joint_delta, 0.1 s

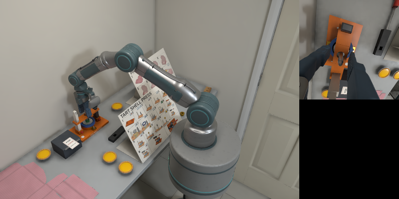R joints 7 58 69 1 60 -76, 690 -82 120, -12 2 -99, -92 37 12, 51. Torso joints 310. Base. Camera -8 939 1119, 24 -76 -60, -96 -30 0

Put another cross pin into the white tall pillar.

R505479492480564607473
